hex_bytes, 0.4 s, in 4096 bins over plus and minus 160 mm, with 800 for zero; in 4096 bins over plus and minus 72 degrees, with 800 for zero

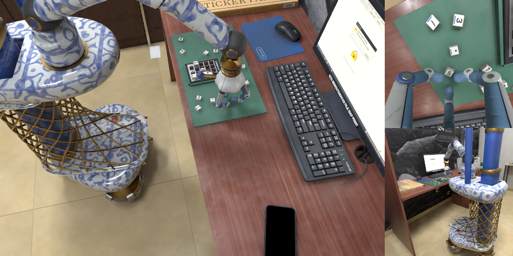R 80 886 648, -1 100 0, 61 1 79, 21, tips 0 -19 132, 16 9 132, -16 10 132. Base. Camera 1672, -4 85 52, 100 4 0

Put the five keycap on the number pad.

81D7FE897800800800D97800800800800800800800800800800800800
